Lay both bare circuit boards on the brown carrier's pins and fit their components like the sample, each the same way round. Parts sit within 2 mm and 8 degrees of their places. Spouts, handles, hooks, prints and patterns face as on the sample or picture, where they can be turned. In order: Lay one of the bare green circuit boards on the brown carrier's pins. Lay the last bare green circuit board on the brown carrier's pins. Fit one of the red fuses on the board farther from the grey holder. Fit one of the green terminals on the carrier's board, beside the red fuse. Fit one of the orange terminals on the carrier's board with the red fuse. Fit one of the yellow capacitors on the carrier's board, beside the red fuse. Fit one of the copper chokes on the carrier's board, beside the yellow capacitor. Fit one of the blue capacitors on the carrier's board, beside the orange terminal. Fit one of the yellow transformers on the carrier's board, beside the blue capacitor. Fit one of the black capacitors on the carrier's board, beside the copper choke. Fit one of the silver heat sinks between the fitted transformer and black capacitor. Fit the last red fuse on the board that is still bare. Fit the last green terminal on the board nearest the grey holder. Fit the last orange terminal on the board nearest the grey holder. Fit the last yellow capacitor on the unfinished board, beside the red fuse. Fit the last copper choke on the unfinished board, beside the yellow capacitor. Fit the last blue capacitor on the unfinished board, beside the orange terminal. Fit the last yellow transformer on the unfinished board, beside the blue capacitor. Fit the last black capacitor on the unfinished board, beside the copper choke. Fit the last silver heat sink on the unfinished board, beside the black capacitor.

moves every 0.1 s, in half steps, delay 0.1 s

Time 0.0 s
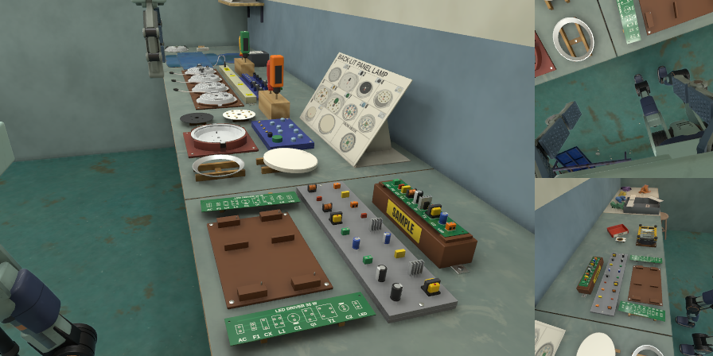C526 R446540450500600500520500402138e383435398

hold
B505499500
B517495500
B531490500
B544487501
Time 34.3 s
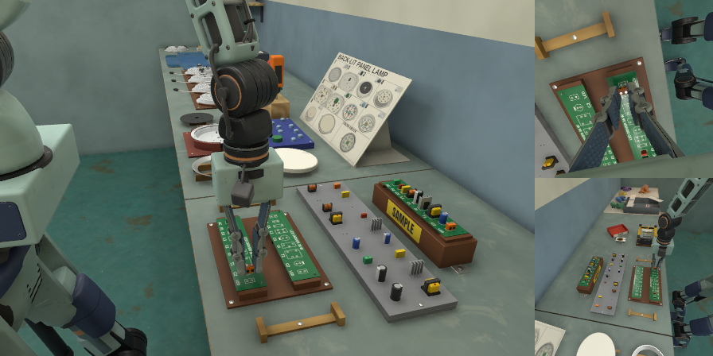C526 R493602379500600500403500475013e457453398

hold
hold
hold
R500502500
R500506500
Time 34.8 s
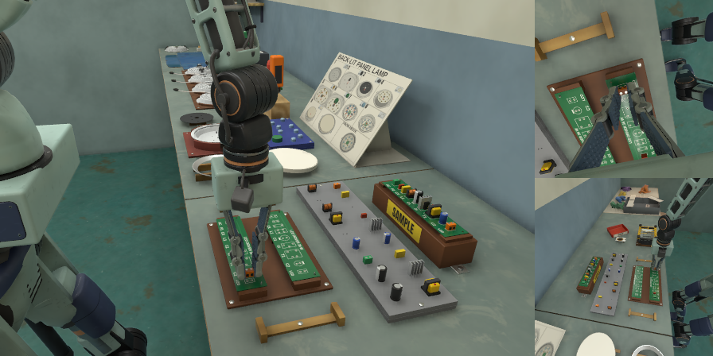C526 R493604379500600500403500475013e458454397

R500512500
R500516500
hold
hold
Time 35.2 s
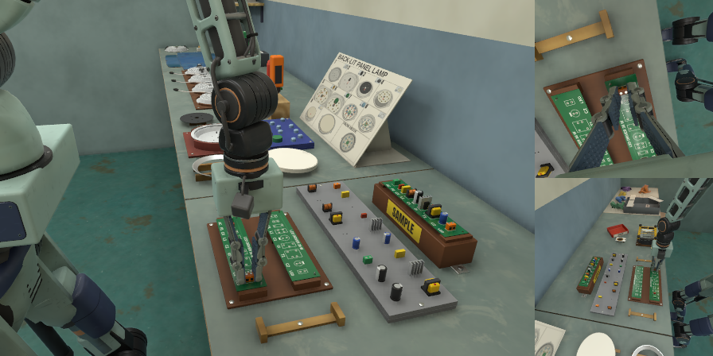C526 R492606379500600500403500475013e460456397

hold
hold
R500500500500500500516
hold
hold
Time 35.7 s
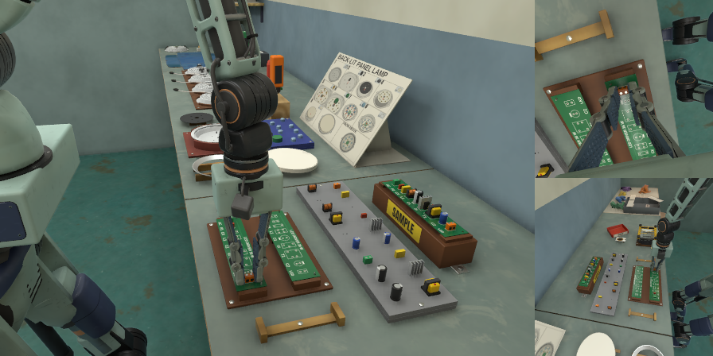C526 R493606379500600500403500475021e460456396

hold
R500496500
R502484501
R512470503
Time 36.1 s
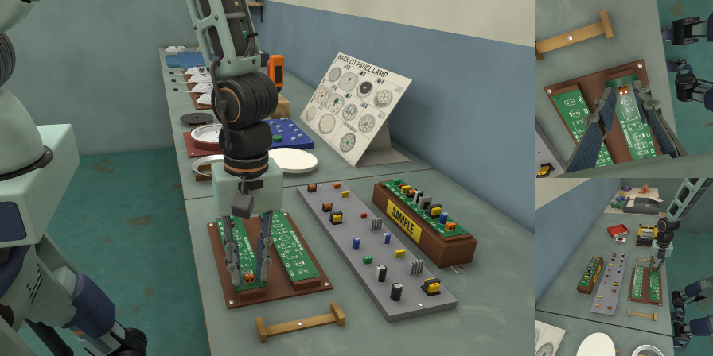C526 R493605379500600500403500475029e460456396

R533462510
R565466517
R595478523
R616488528
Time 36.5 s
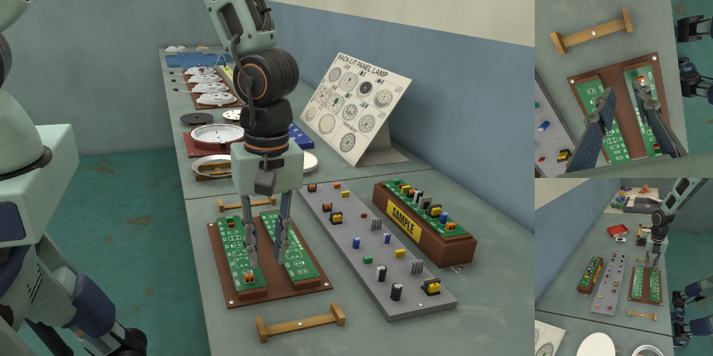C526 R503598382500600500403500475029e457454401

R624496531
R624500531
R624500530
R624500530
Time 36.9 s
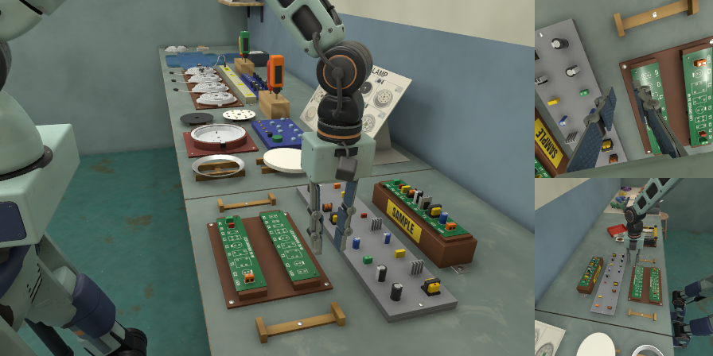C526 R529597389499600500403499475029e466465407

R620504530
R610510528e549582502
R587518520
R563522516
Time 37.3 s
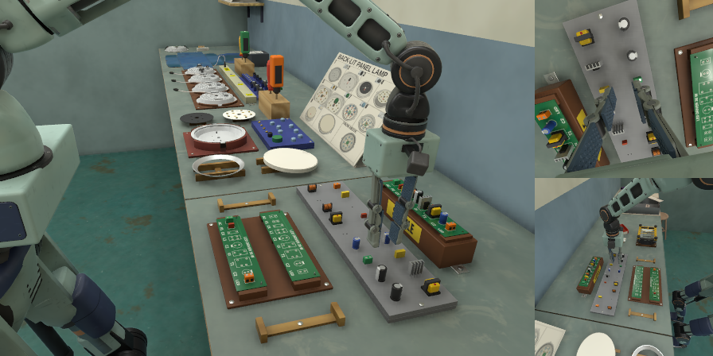C526 R553599395499600500403499475029e478482408

R534524508
R514520504
hold
hold
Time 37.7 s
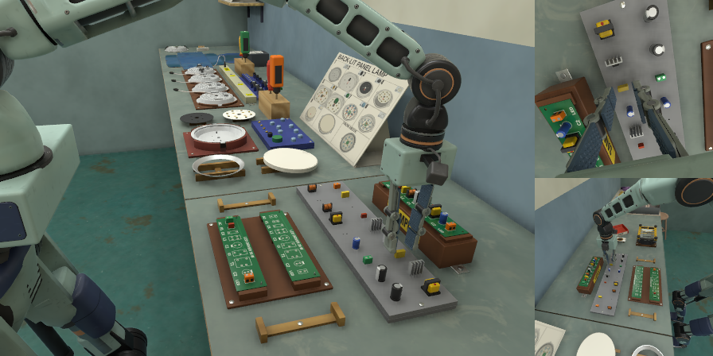C526 R560603397500600500403500475029e482492407

R501500498
hold
R500506500
R500516500
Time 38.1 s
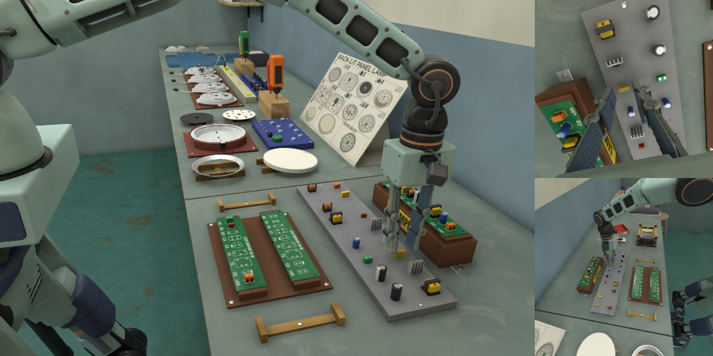C526 R560603397500600500403500475029e482492407

R500522500
R501520498
R500514500
hold
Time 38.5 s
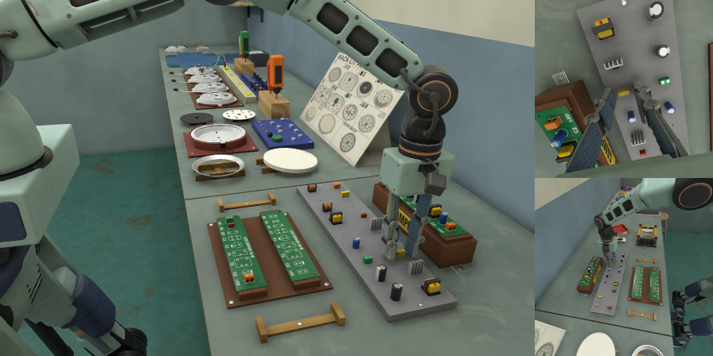C526 R560607397500600500403500475029e483494407

R500502500
R500502500500500500480
hold
hold
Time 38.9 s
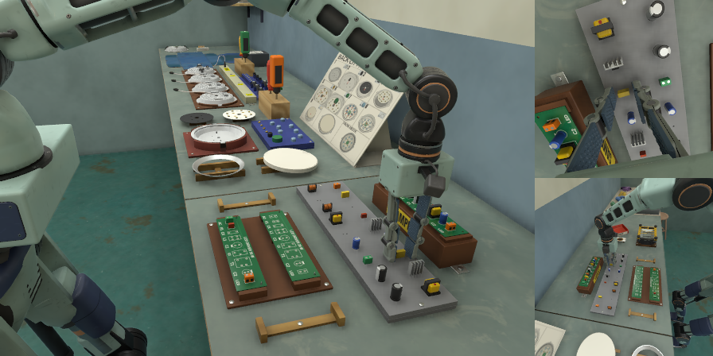C526 R560608397500600500403500475026e483495407

hold
hold
hold
R500500500500500500492
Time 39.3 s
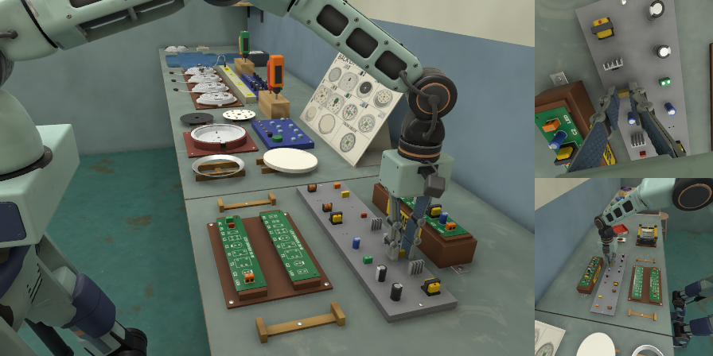C526 R560608397500600500403500475016e483495407

hold
hold
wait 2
R500486500
R496470500
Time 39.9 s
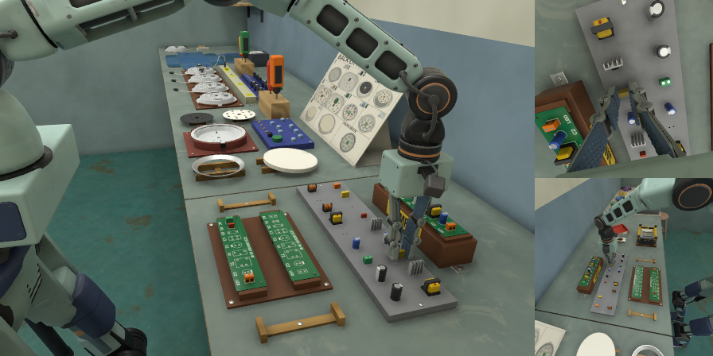C526 R560608397500600500403500475016e483495407

R478456506
R453450513
R420456520
R394470524
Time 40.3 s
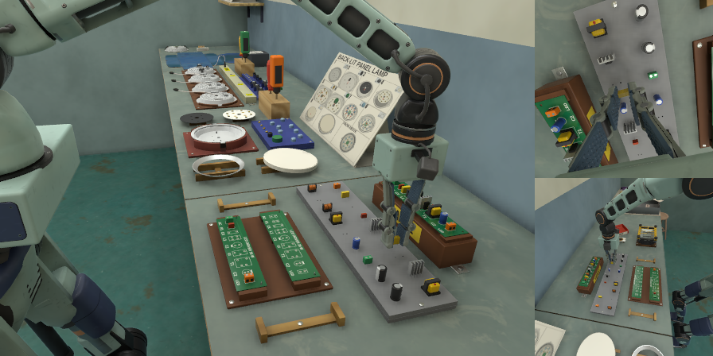C526 R555600398501600501403501475016e479485409

R380484527
R377494528
R374500529
R376500530
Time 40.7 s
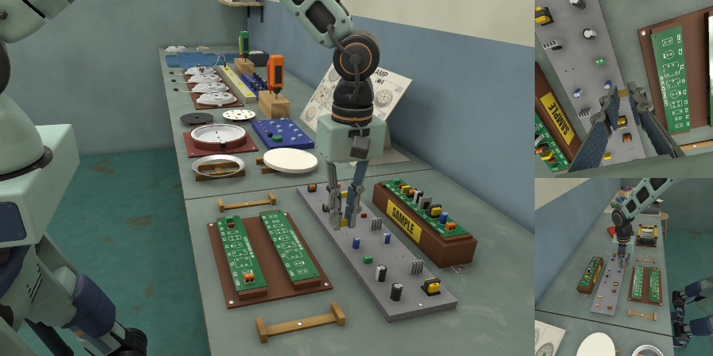C526 R530595403502600500403502475016e464467414

R377500528e436452516
R380502527e437458514
R384508526
R391516525
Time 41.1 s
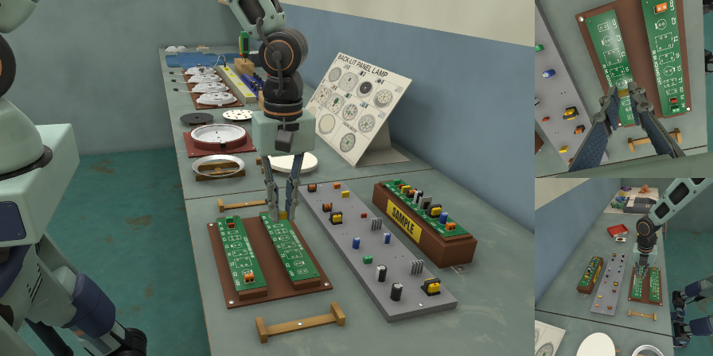C526 R504595409501600500403501475016e450455417

R415526520
R439534515
R469532506
R490524502
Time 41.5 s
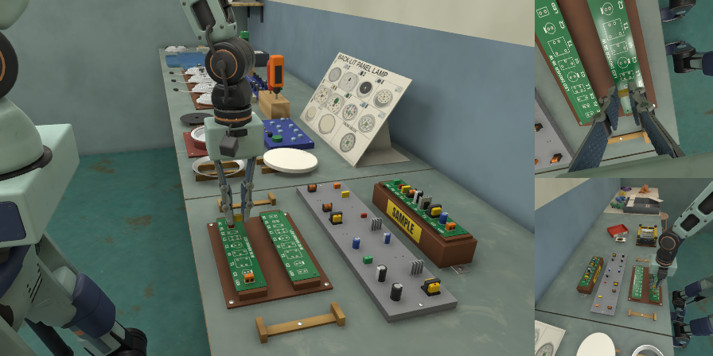C526 R484600413501600500403501475016e444452418

R499512502
R500504500
hold
hold
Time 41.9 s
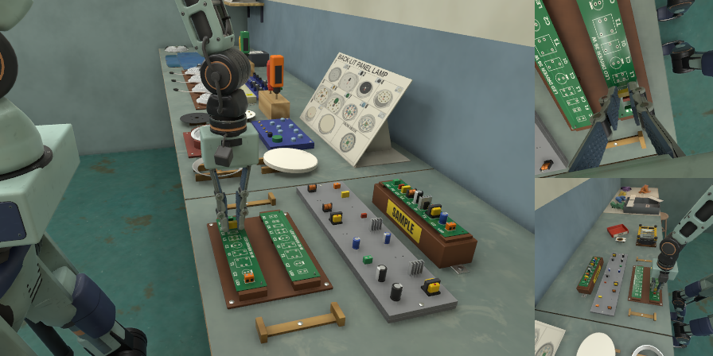C526 R483604414500600500403500475016e446454418

R500504500
R500508500
R500512500
R500514500
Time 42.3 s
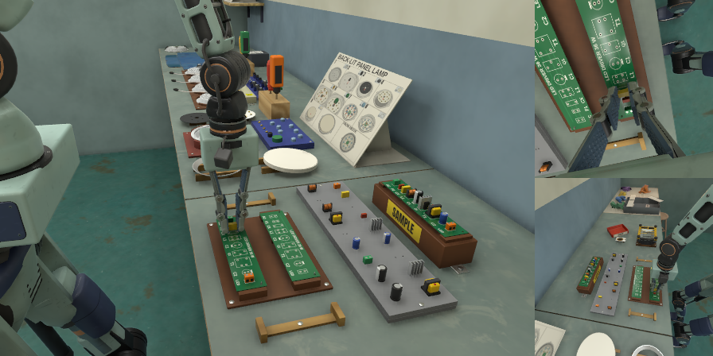C526 R483605414500600500403500475016e447454418

R500510500
hold
hold
R500502500500500500516
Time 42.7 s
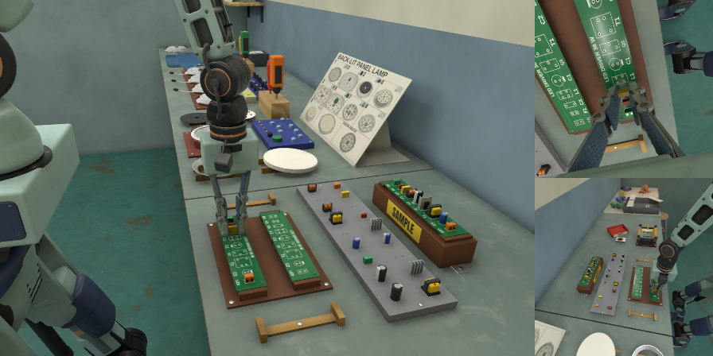C526 R483606414500600500403500475016e449455418

hold
hold
hold
hold
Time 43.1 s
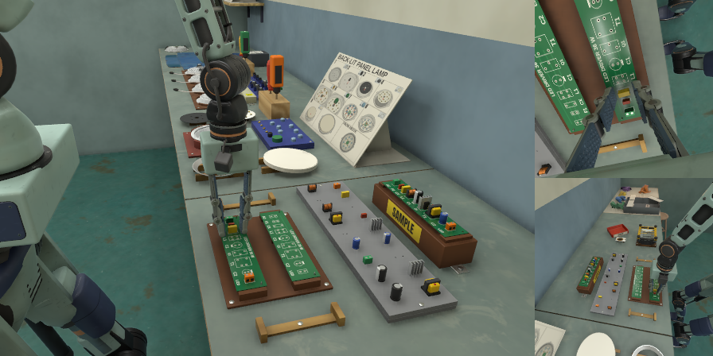C526 R483606414500600500403500475032e448455418

hold
R500496500
R500482500
R511468505
R531460513
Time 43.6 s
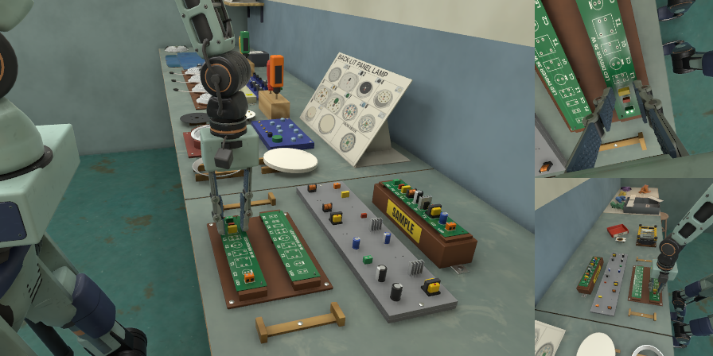C526 R483604414500600500403500475032e447454418

R560466528
R590478543
R609490551
R617496552
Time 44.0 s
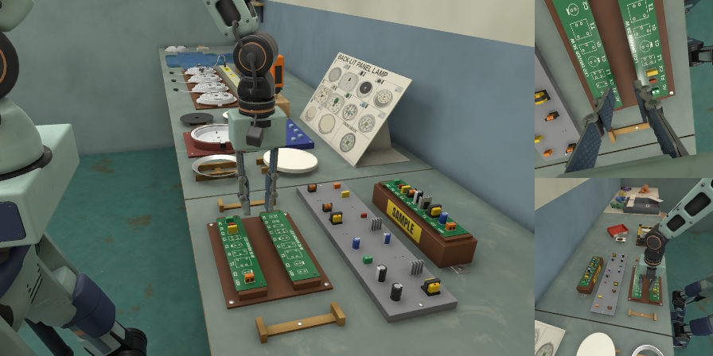C526 R498597421500600500403500475032e445455422

R613500551
R609504549
R598508546
R578514536
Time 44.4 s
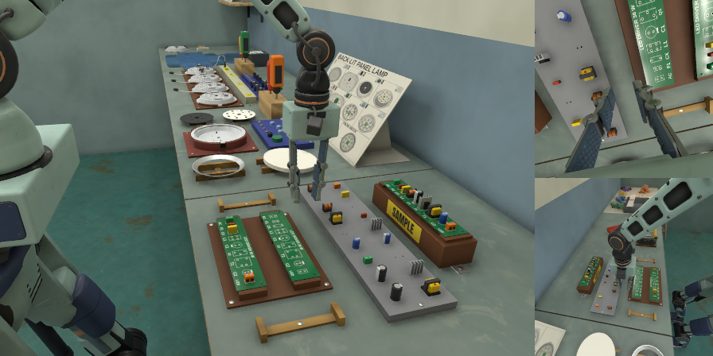C526 R522598432499600499403499475032e455468429

R554520526
R528522512
R510516507
R504506502
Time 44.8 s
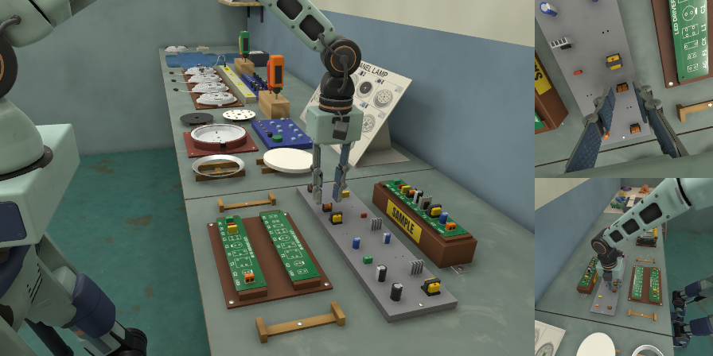C526 R532602437499600500403499475032e462478431

hold
hold
hold
R499512502
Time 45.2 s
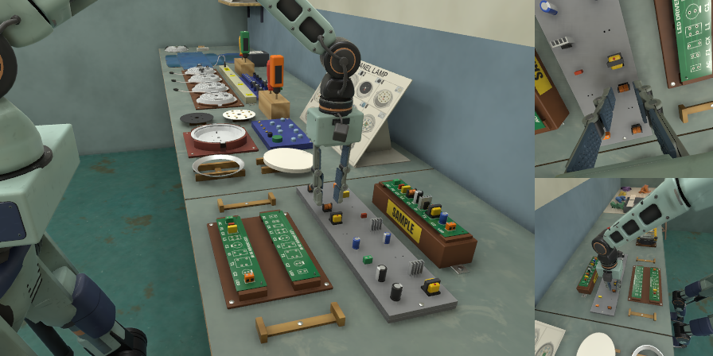C526 R532602437500600500403500475032e462479430

R500524500
R500526500
R500520500
R500510500
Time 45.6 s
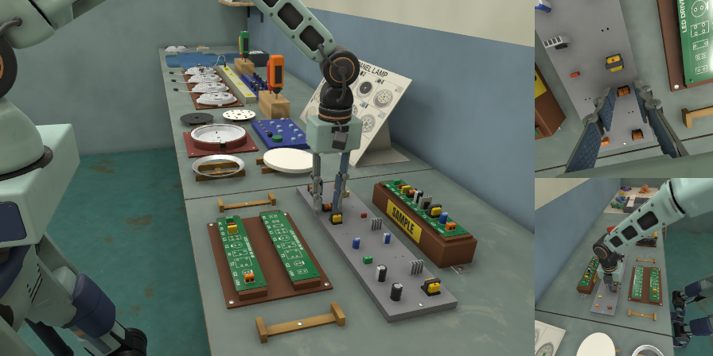C526 R532606437500600500403500475032e464481431

hold
hold
R500500500500500500479
hold
hold
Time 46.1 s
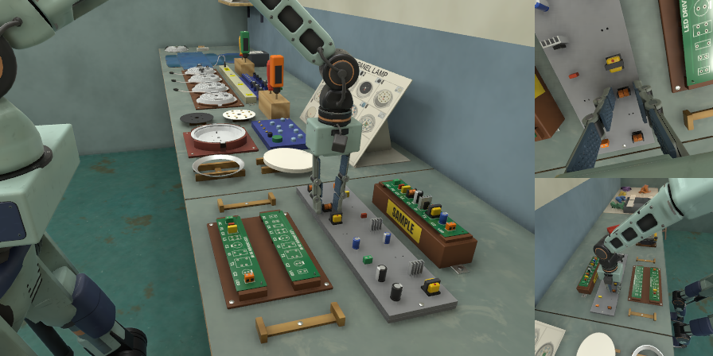C526 R532607437500600500403500475032e464481431

hold
hold
hold
hold
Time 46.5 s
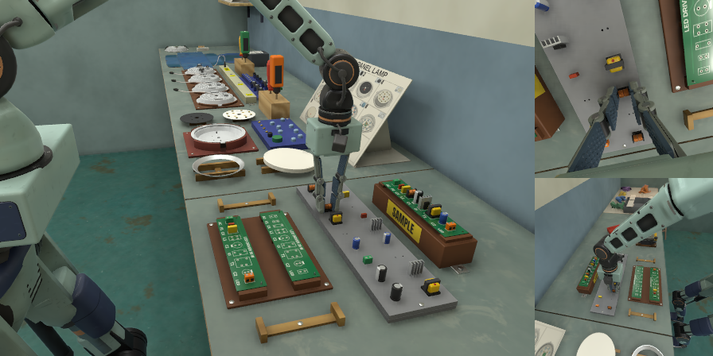C526 R532607437500600500403500475019e464481431

hold
R498484499
R494468498
R475454487
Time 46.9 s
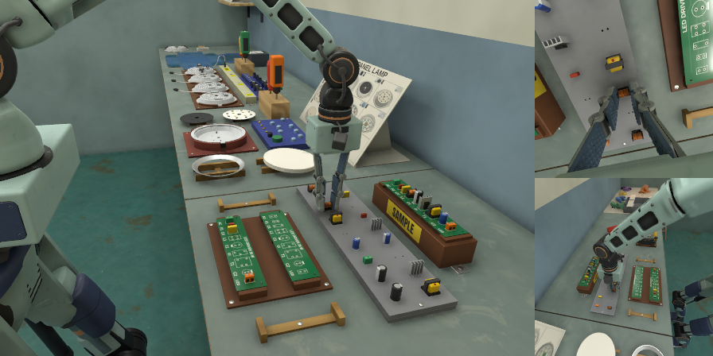C526 R532605437500600500403500475019e464481431

R451450472
R423458456e450430485
R401472442e443428480
R389488435
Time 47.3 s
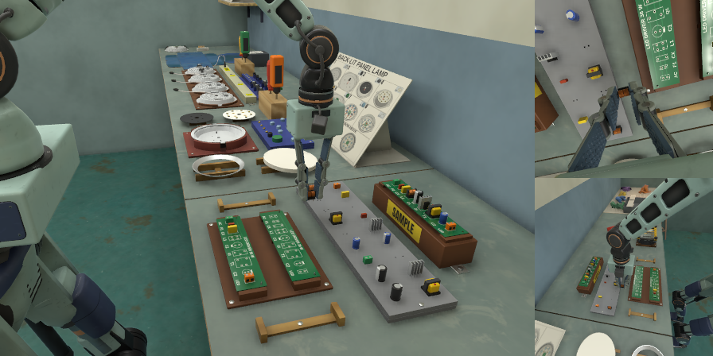C526 R519596429501600501403501475019e456468428

R385498433
R390506437
R396514442
R416526453
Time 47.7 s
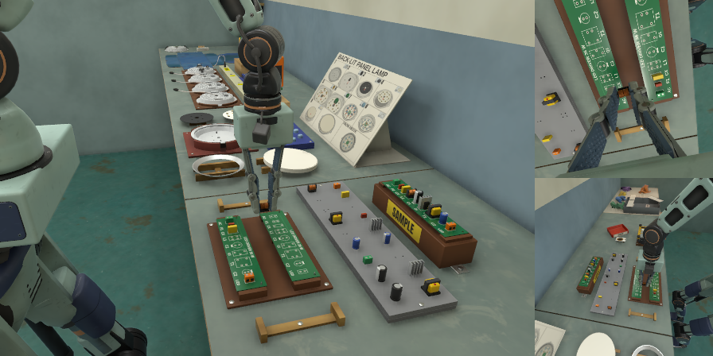C526 R495595415501600501403501475019e445454420

R443534467
R469534480
R488526493
R498514499
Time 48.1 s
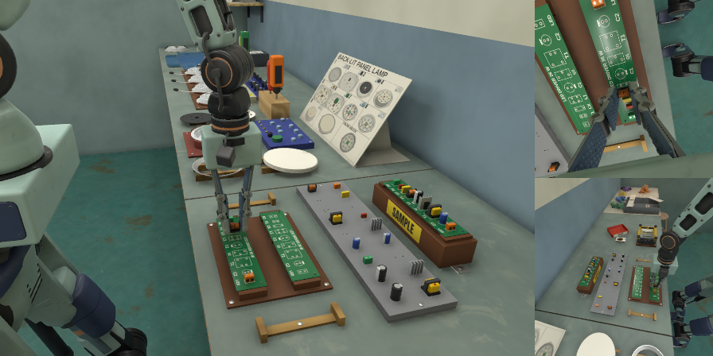C526 R484602409500600500403500475019e446452415

hold
hold
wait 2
R500502500
R502506501
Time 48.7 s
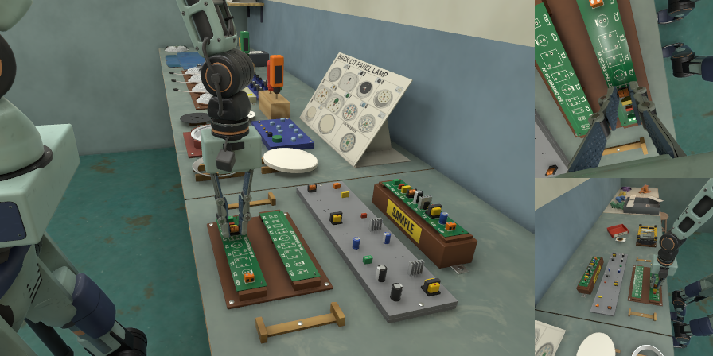C526 R484603409500600500403500475019e448453415

R502512501
R500516500
hold
hold
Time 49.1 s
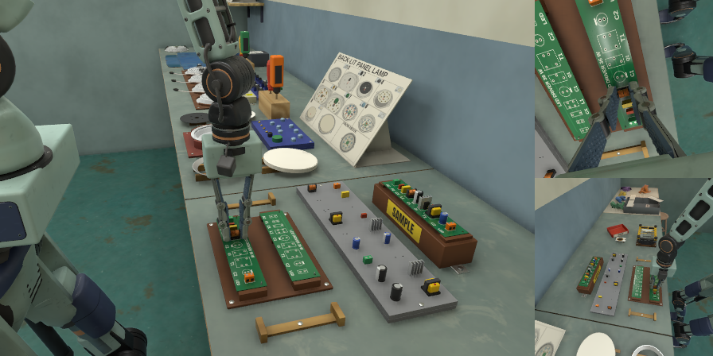C526 R485606409500600500403500475019e450455415

R500502500
hold
R500502500500500500510
R500502500500500500509
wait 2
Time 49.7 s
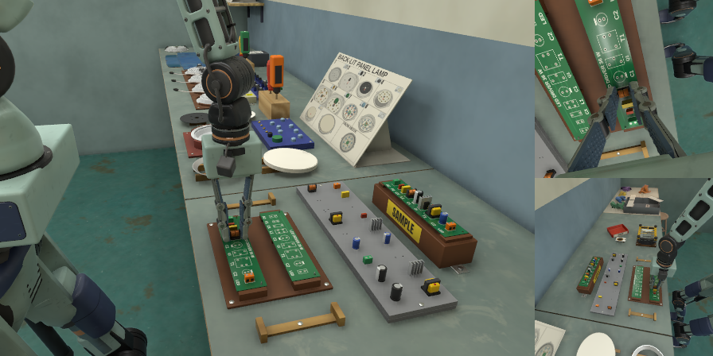C526 R484606409500600500403500475025e450455415

R500496500
R500484500
R503472499
R522466499
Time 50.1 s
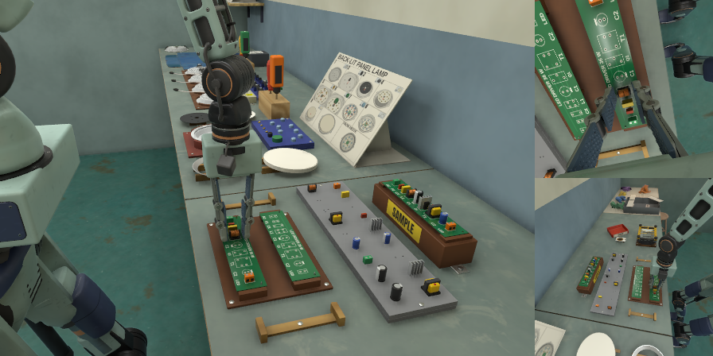C526 R485605409500600500403500475028e449454415

R550466495500500500496
R586476493
R611486489
R628496485
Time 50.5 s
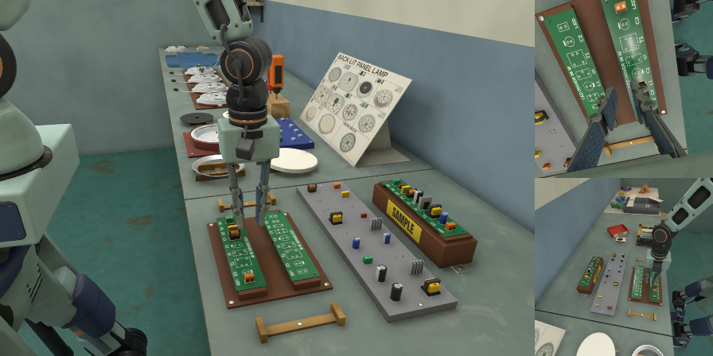C526 R495598408500600500403500475024e448454416

R633500485
R630500486
R621502487
R605508489
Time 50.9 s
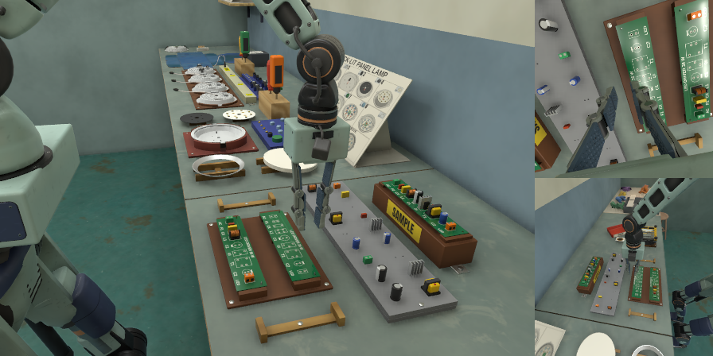C526 R523597405499600500403499475024e462465416

R582516492
R547520496
R522520501
R506512501
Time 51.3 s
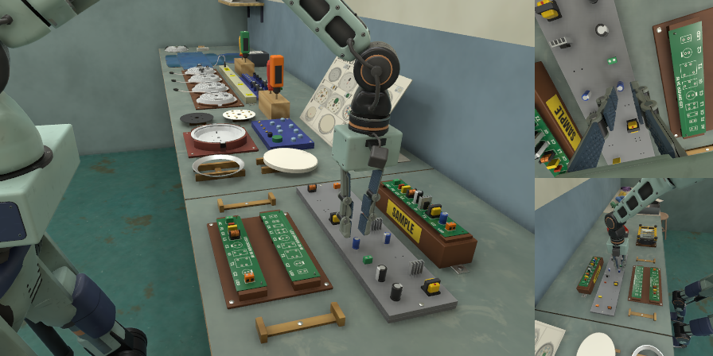C526 R540600403499600500403499475024e472477414

R502504501
hold
hold
R499512502
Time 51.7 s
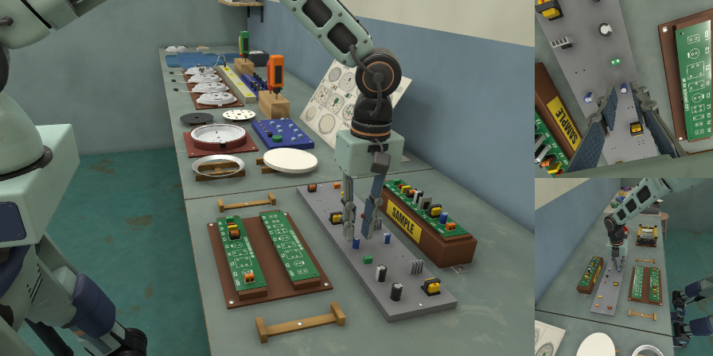C526 R541602403500600500403500475024e473478414

R500526500
R500528500
R500520500
R500510500
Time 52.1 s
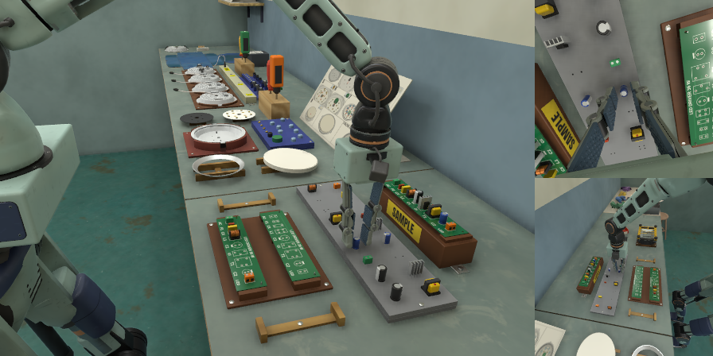C526 R541606404500600500403500475024e474480414

hold
hold
R500498500500500500482
hold
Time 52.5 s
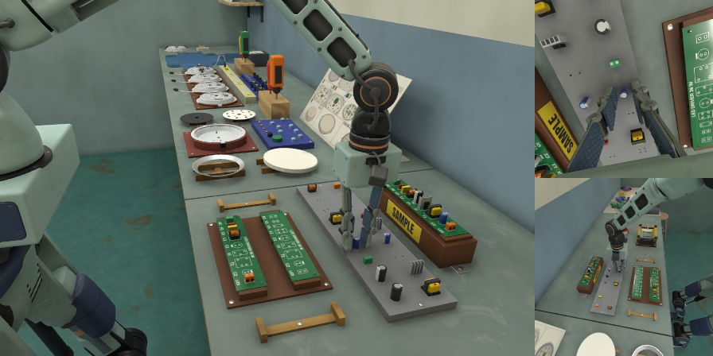C526 R541607404500600500403500475024e474481414

hold
hold
hold
hold
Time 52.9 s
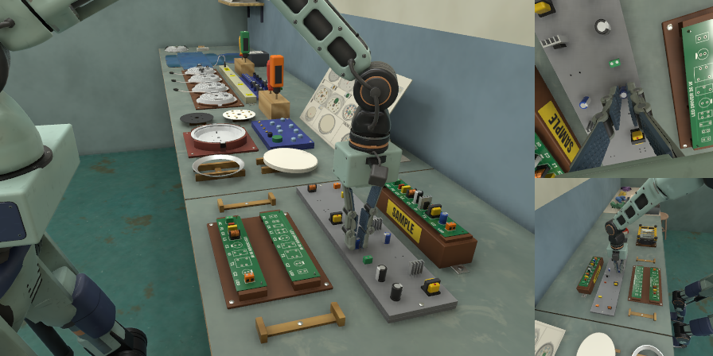C526 R541607404500600500403500475011e474481414

hold
hold
R501486498
R494470498
R473456491e474462504
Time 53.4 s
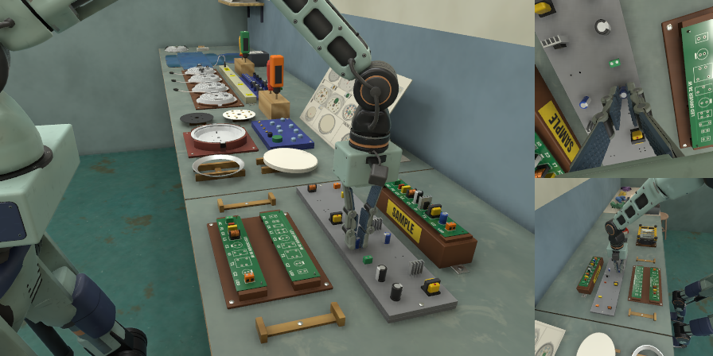C526 R541606404500600500403500475011e474480414

R449450482
R419458470
R396472459
R384488457
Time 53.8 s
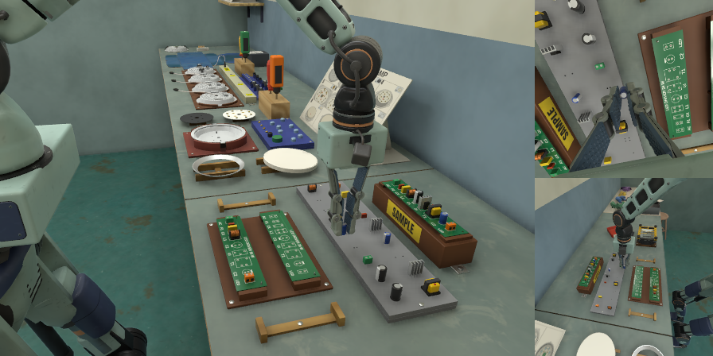C526 R531596399501600500403501475011e466468413

R378496454
R382506456
R391514460
R414526467
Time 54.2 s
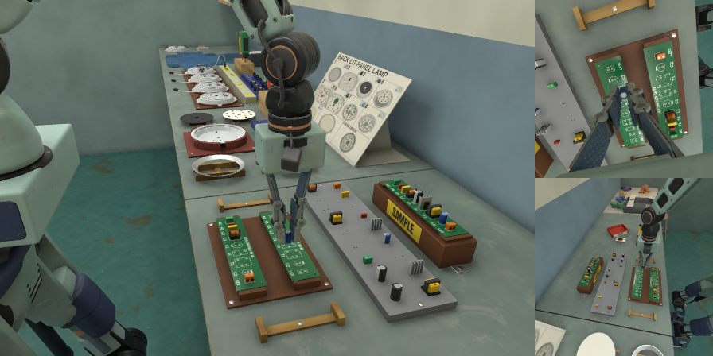C526 R506595389501600500403501475011e455454406

R440534477
R469534487
R489526495
R498514499
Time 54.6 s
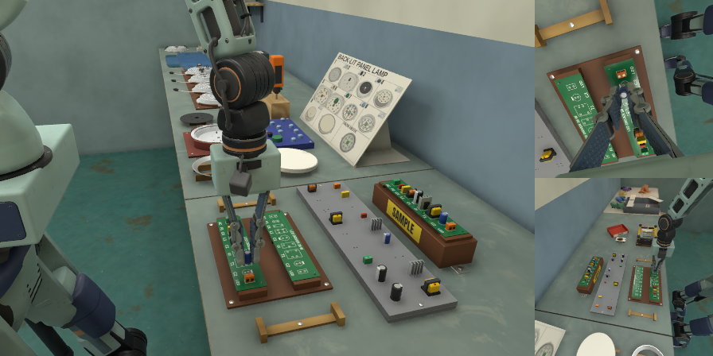C526 R492601384500600500403500475011e455453401

hold
hold
hold
R501504503
